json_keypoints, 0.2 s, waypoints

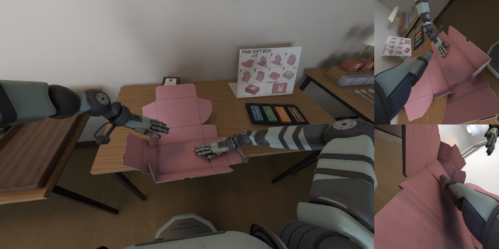R 429 -164 764, 4 30 -95, 4 95 30, 25, tips 46 87 62, 23 121 81, 4 129 85, -15 121 82. L 421 114 981, -2 9 -100, -24 97 9, 25, tips 47 -87 62, 22 -121 81, 4 -129 86, -14 -122 81. Base. Camera 127 -9 1385, 65 -7 -76, -11 -99 0
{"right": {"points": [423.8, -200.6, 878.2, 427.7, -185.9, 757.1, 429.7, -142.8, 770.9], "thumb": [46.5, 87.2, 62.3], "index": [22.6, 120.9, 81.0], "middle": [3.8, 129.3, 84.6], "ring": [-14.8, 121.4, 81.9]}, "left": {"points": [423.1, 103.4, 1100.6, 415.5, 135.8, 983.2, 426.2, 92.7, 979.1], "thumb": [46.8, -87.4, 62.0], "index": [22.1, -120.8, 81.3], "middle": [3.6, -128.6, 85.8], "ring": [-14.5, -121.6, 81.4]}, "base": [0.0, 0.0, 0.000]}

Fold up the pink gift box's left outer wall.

{"right": {"points": [424.6, -197.4, 865.5, 425.7, -184.6, 745.2, 427.5, -155.3, 752.1], "thumb": [47.0, 87.4, 62.2], "index": [21.6, 111.9, 89.0], "middle": [3.7, 108.2, 101.8], "ring": [-14.6, 116.4, 86.9]}, "left": {"points": [428.5, 67.1, 1097.1, 420.1, 99.4, 979.7, 431.6, 56.6, 975.6], "thumb": [47.2, -86.9, 62.0], "index": [22.1, -120.8, 81.4], "middle": [3.6, -128.2, 86.4], "ring": [-14.9, -122.2, 80.8]}, "base": [0.1, -0.1, -0.001]}
